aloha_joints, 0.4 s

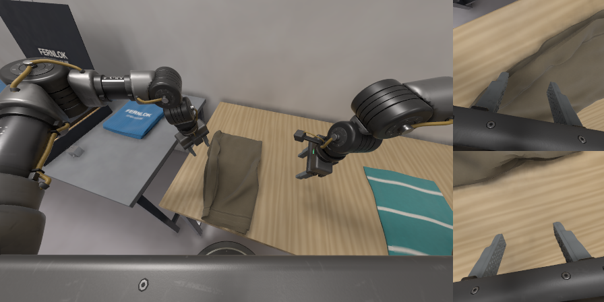R joints 113 46 -113 143 -69 -11 -69, 410 -260 974, 25 10 -96, 93 -29 21, 71. L joints 95 23 -99 105 -72 -2 30, 521 109 932, 10 -16 -98, 61 -77 19, 57. Torso joints 731. Base. Head 0 52. Camera 125 0 1420, 62 0 -79, 0 -100 0
[1.663, 0.396, -1.736, 1.828, -1.252, -0.028, 0.526, 0.52, 1.968, 0.803, -1.979, 2.504, -1.203, -0.193, -1.208, 0.64, 0.731, 0.000, 0.000, 0.000, 0.002, 0.907]

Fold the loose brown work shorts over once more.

[1.700, 0.310, -1.845, 1.902, -1.196, -0.068, 0.405, 0.46, 1.972, 0.803, -1.977, 2.504, -1.204, -0.186, -1.208, 0.64, 0.729, 0.000, 0.000, 0.000, 0.001, 0.907]
